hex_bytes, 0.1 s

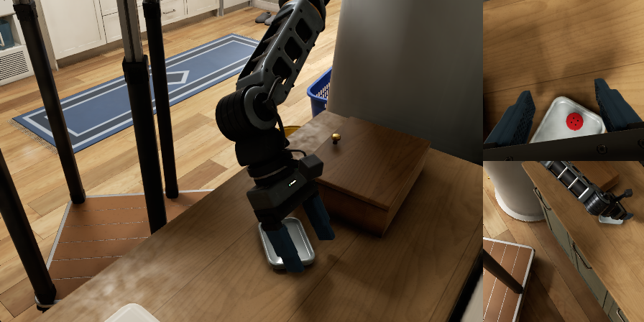R 108 474 441, 44 81 -39, -66 -1 -76, 75. Camera 511, 1 58 81, 100 -1 0

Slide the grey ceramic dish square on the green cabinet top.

7C47FF8128097F27FE33D
